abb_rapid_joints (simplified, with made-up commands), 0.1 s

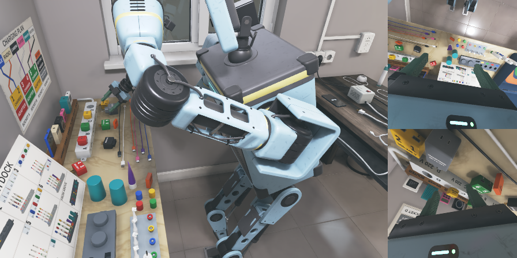R joints 41 19 37 90 -146 80 99, 549 -556 887, 74 3 -67, -49 70 -51, 64. L joints 134 3 -66 85 -67 115 -87, 365 -35 1265, 0 0 -100, 0 100 0, 110. Torso joints 454. Base. Camera 393 699 1580, -20 -79 -58, -97 23 2
T_ROB_R: MoveAbsJ [40.6,19.5,36.9,90.3,-146.4,79.7,99.3], v10, fine, tool0;
T_ROB_R: g_MoveTo 63.7;
T_ROB_L: MoveAbsJ [133.9,2.6,-66.3,85.2,-66.8,114.6,-87.4], v10, fine, tool0;
T_ROB_L: g_MoveTo 110.0;
Set_torso [454.0];
Set_base [0.0,0.0,0.0];

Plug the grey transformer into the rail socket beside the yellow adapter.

T_ROB_R: MoveAbsJ [41.3,23.5,37.5,86.7,-146.1,83.6,121.9], v200, fine, tool0;
T_ROB_L: MoveAbsJ [133.7,2.7,-66.4,85.3,-66.9,114.5,-87.4], v10, fine, tool0;
Set_torso [454.8];
